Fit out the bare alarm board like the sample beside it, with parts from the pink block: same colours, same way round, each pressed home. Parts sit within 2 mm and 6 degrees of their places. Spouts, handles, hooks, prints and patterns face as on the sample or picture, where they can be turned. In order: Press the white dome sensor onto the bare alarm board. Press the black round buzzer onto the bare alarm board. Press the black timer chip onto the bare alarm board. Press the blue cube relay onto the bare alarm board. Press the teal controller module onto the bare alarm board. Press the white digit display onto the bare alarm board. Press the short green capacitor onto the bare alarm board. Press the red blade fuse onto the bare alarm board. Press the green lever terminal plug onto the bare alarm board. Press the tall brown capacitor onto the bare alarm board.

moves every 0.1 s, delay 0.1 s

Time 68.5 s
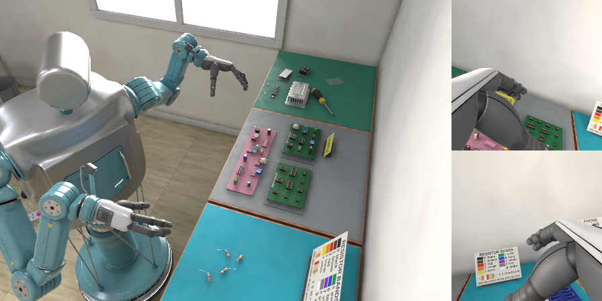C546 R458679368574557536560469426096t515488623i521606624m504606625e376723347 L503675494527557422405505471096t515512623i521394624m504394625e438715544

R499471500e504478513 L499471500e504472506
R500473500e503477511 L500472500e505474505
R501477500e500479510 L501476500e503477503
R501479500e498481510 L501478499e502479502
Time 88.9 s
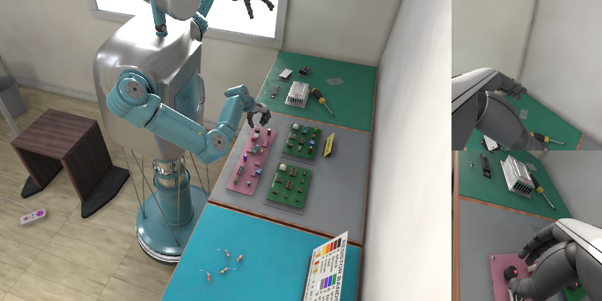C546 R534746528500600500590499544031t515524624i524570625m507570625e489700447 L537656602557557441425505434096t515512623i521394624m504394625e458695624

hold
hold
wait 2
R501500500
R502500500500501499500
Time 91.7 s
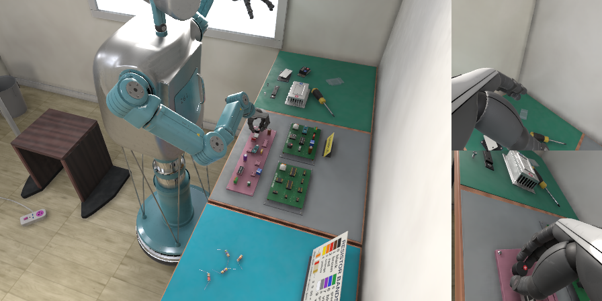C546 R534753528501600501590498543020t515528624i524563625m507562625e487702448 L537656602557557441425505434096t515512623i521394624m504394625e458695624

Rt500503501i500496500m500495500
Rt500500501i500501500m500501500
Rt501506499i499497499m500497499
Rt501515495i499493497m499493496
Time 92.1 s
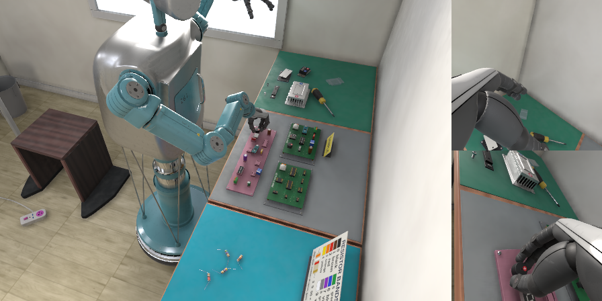C546 R534753528501600501590498543017t515529625i524561625m507561625e487702448 L537656602557557441425505434096t515512623i521394624m504394625e458695624

Rt502522492i498489496m499489495
hold
Ri498488496m500489495
Rt502520493
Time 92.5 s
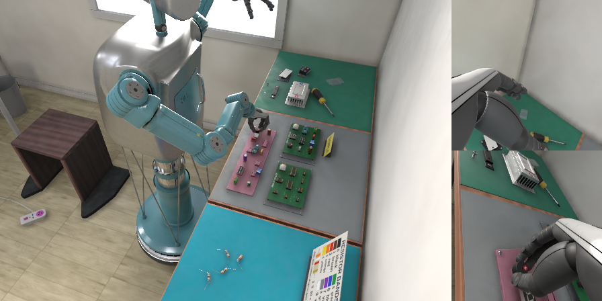C546 R534753528501600501590498543013t515531624i523560625m506559625e487702448 L537656602557557441426505434096t515512623i521394624m504394625e458695624

hold
hold
R500498500
R500497500
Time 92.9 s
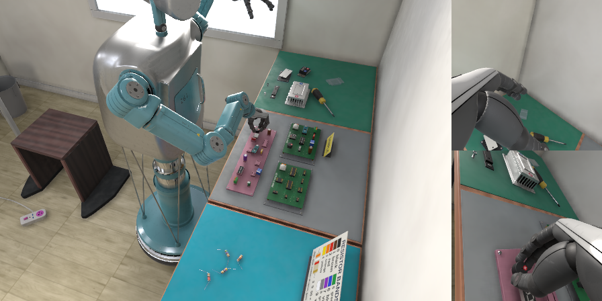C546 R534753528501600501590498543013t515531624i524560625m507559625e487702448 L537656602557557441425505434096t515512623i521394624m504394625e458695624

R500494500
R500490500
R500480500
R500473500
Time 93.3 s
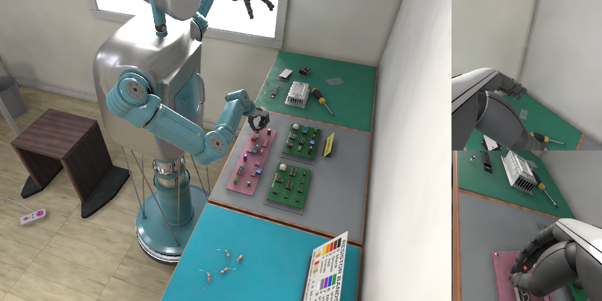C546 R534749528501600501590498543013t515531624i524560625m507559625e487702447 L537656602557557441425505434096t515512623i521394624m504394625e458695624

R500475495
R501482488e506492487
R503492474e502495475
R505498460e496497463
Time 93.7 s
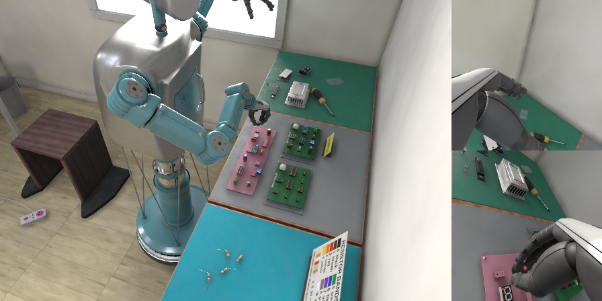C546 R535740525502600501590498543013t515531624i524560625m507559625e489699445 L537656603557557441425505434096t515512623i521394624m504394625e458695624

R506500448e491497454
R507500443e488495451
R507500441e485493451
R507501441e482490453
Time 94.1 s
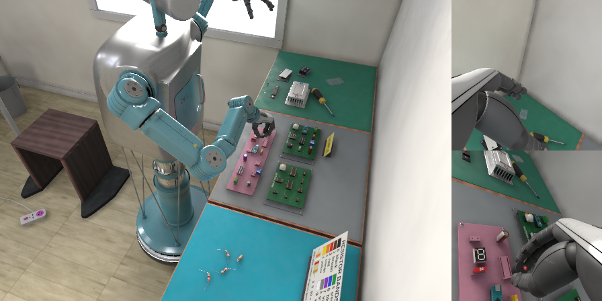C546 R538740503502600501590498543013t515531624i524560625m507559625e487697427 L537656602557557441425505434096t515512623i521394624m504394625e458695624

R507502441500499500500
R508504441
R508507441
R507510441500500501500
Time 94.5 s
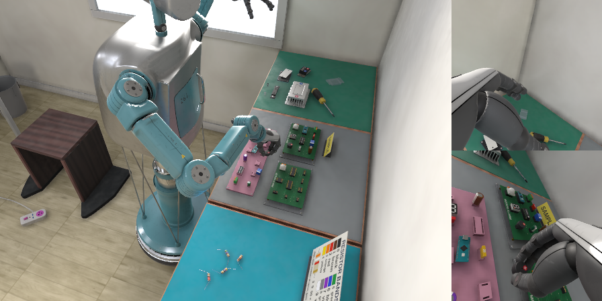C546 R541742475502600501590498544013t515531624i524560625m507559625e476692404 L537656602557557441425505434096t515512623i521394624m504394625e458695624

R507512441
R507512442
R506511448
R505509456e488488484
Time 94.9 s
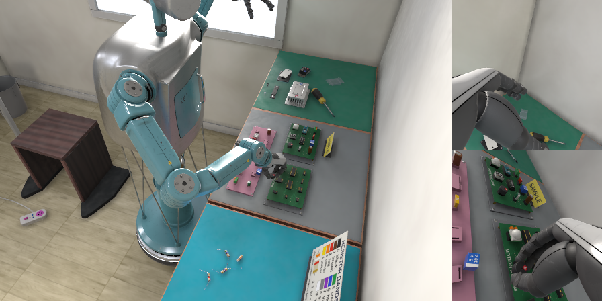C546 R544746452501600501590499544013t515531624i524560625m507559625e467688394 L537656602557557441425505434096t515512623i521394624m504394625e458695624

R503506471
R502503484
hold
R500500499
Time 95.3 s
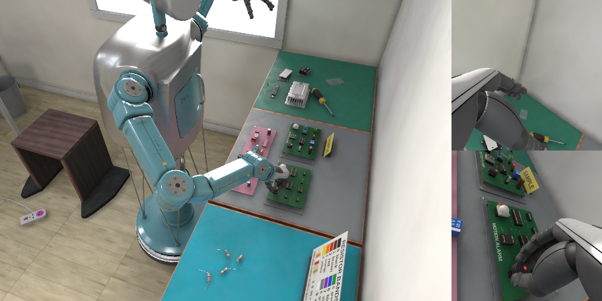C546 R545748443501600501590499544013t515531624i524560625m507559625e466685391 L537656602557557441426505434096t515512623i521394624m504394625e458695624

R500500500
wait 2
Rt503531486i497484494m498485493
R501501500t504535483i497482493m498483492
R502503500t504536482i497480492m499482491
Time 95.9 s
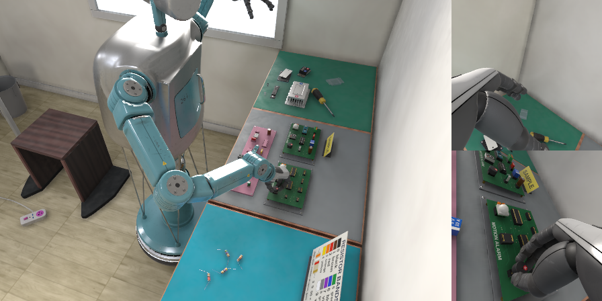C546 R545748443501600501590499544012t515532623i524560625m506559625e466685391 L537656602557557441425505434096t515512623i521394624m504394625e458695624

R501504500t504535483
R500504500m497481490
R498505501499499501500t504537482i493483493
hold
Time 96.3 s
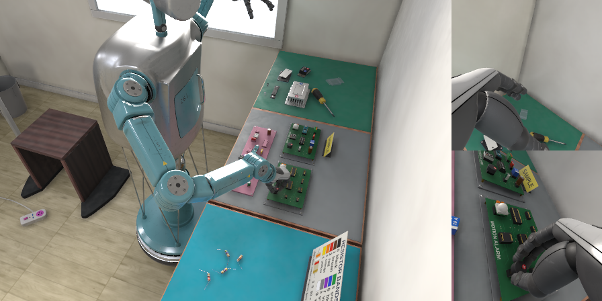C546 R546749443501600501590498544012t515531624i528557625m511559625e466685391 L537656602557557441425505434096t515512623i521394624m504394625e458695624

hold
hold
Rt505537482i494482492
hold
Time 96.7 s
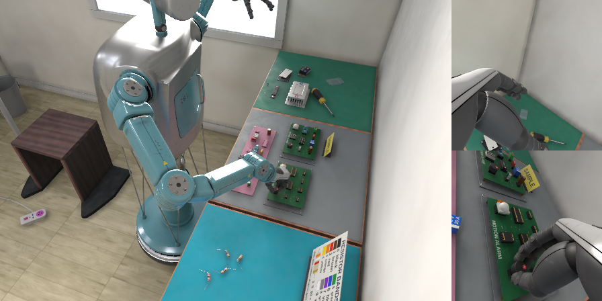C546 R546749443501600500590499544012t516532624i526559625m510559625e466685392 L537656603557557441426505434096t515512623i521394624m504394625e458695624

hold
hold
R499504500
R499506500500500500500
R498508500
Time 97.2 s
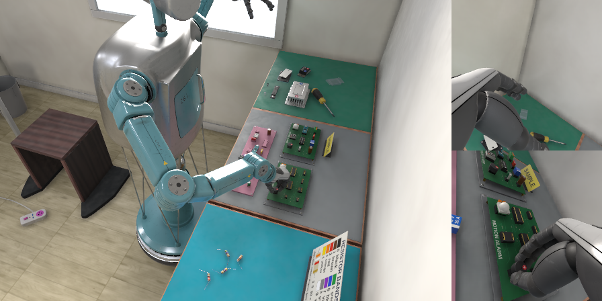C546 R546749443501600500590499544013t517531624i524559625m509559625e466686392 L537656603557557441426505434096t515512623i521394624m504394625e458695624

R498509499
R497509499
R496510499
R496513499
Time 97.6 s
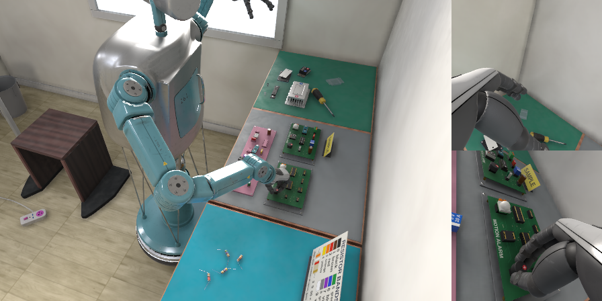C546 R546750443502600501590498544013t517531624i524559625m509559625e466686392 L537656603557557441425505434096t515512623i521394624m504394625e458695624

R495515498
R495516498
R496514498
R501501499500500500500
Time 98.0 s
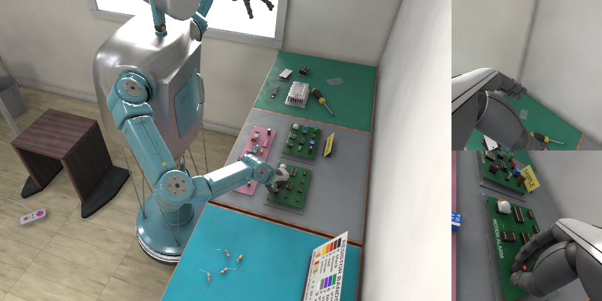C546 R546751443503600501590497544013t517531624i524559625m509558624e465687392 L536656603557557441426505434096t515512623i521394624m504394625e458695624

R500501500500500501500
R500501500
hold
hold
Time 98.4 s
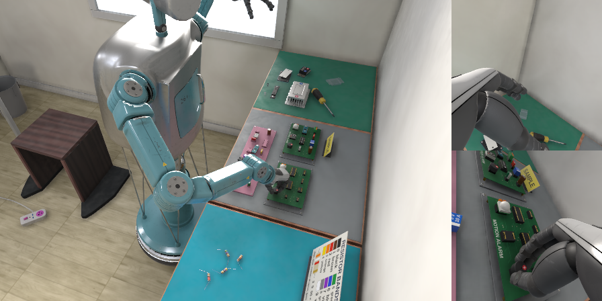C546 R546750443502600501590497544013t517531624i524559625m509559625e465687392 L537656602557557441426505434096t515512623i521394624m504394625e458695624

hold
R499501500500500501500t503532486i496484493m496484492
R499501500499500502500t501514496i498493498m498493498
Rt500499500i501500500m501500500
R499501499i501501500m501501500
Rt500498500i500501500m501502500
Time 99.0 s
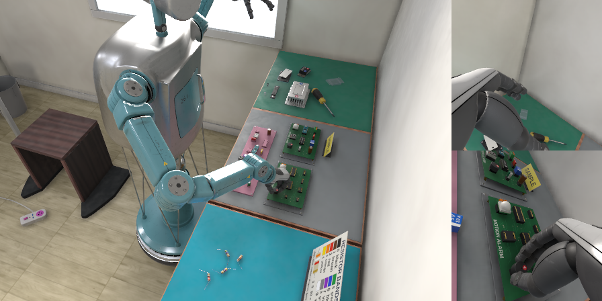C546 R546750443501600500590499544015t516530624i524560626m508559625e466686392 L537656603557557441426505434096t515512623i521394624m504394625e458695624

Rt500498500i499502500m501502500
Rt500496500i499504500m501504500
Rt499493500i500509499m500510499
Rt499495500i499509499m499511500
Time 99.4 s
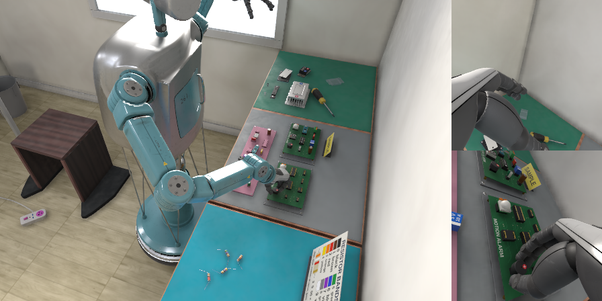C546 R546751443500600500590500544022t516527624i524565626m509563625e466686392 L537656602557557441425505434096t515512623i521394624m504394625e458695624

Rt499498500i499505499m497508500
Ri500501500m498501500
R501499500i500499500m499498500
R501498500
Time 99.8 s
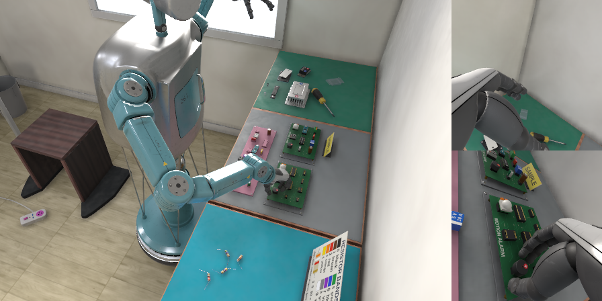C546 R545751443500600500590500544034t515523624i524571625m507572625e466686392 L537656603557557441426505434096t515512623i521394624m504394625e458695624

R500498500
R500497500
R500495500
R500493500m499500500
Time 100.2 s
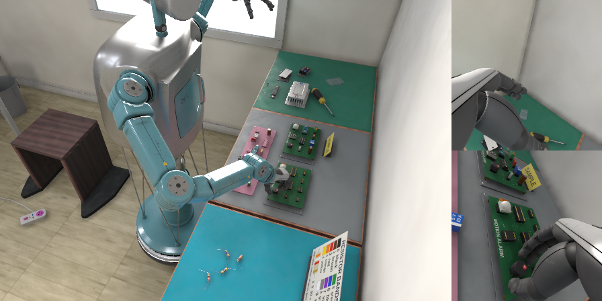C546 R546750443501600500590499544032t515523624i524571625m507570625e466686392 L537656602557557441425505434096t515512623i521394624m504394625e458695624

R500488500
R500484500
R501488500
hold
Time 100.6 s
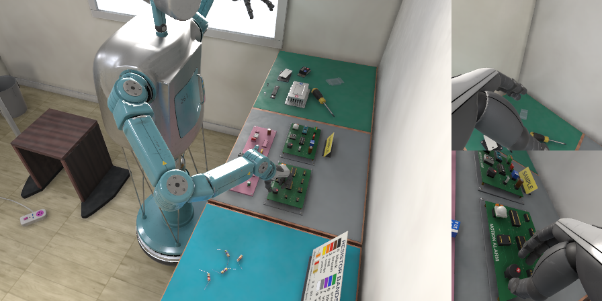C546 R546744443501600500590499544032t515523624i524571625m506570625e466684390 L537656602557557441425505434096t515512623i521394624m504394625e458695624

hold
R500501500
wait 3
Ri500500501
Rt499494501i499508502m500493496
